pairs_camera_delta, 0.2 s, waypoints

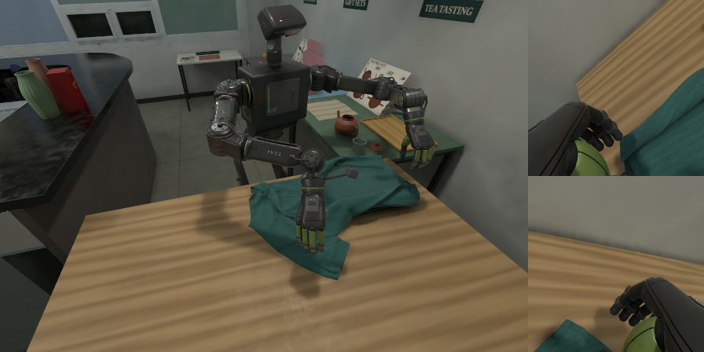R 160 180 669, 21 82 53, -29 57 -77, 45, tips 15 17 124, 21 77 126, 4 77 125, -13 77 122, -28 79 109. L 532 -53 875, 3 78 63, -18 -62 77, 40, tips 15 -19 124, 21 -74 125, 4 -74 125, -12 -75 122, -28 -78 109. Base. Camera 1488, -3 -78 -63

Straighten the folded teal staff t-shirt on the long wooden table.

R: position x=+3 y=+24 z=+7 rotation rx=-0.3 ry=+3.8 rz=+3.3 grip=+1 thumb thumb_x=+0 thumb_y=+0 thumb_z=+0 index index_x=+0 index_y=+0 index_z=+0 ring ring_x=+0 ring_y=+0 ring_z=+0 | L: position x=+8 y=+15 z=+3 rotation rx=-0.1 ry=-1.3 rz=-1.6 grip=+1 thumb thumb_x=+0 thumb_y=+0 thumb_z=+0 index index_x=+0 index_y=+0 index_z=+0 middle middle_x=+0 middle_y=+0 middle_z=+0 ring ring_x=+0 ring_y=+0 ring_z=+0 little little_x=+0 little_y=+0 little_z=+0 | base forward=+0 left=+0 turn_left=+0.0
